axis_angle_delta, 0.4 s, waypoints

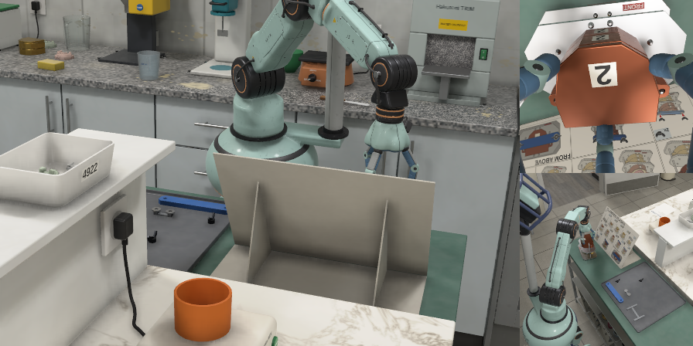R 405 429 144, 0 0 -100, 75 66 0, 83, tips 0 -52 147, 43 23 146, -43 23 146. Base. Camera 1974 621 741, -90 -27 -35, -30 95 3

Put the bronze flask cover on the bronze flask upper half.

position: 0.0 0.0 -0.1; gripper: 10.1; thumb: 0.0 -0.8 0.0; index: 0.8 0.5 0.0; middle: -0.8 0.6 0.0
base: 0.0 0.0 0.0
